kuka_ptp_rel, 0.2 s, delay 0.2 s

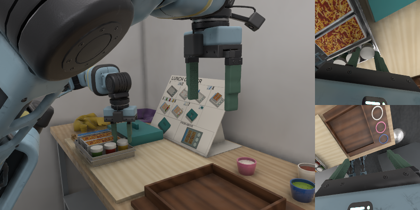R joints -3 137 57 87 128 -102 36, 481 -307 295, 0 0 -100, 0 -100 0, 110. L joints 138 44 -98 119 102 -89 135, 435 178 74, 2 2 -100, 87 -50 0, 42. Torso joints 361. Base. Camera 214 -699 380, 38 90 -20, 92 -39 -3

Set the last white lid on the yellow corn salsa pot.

L: GRIP(51.6)
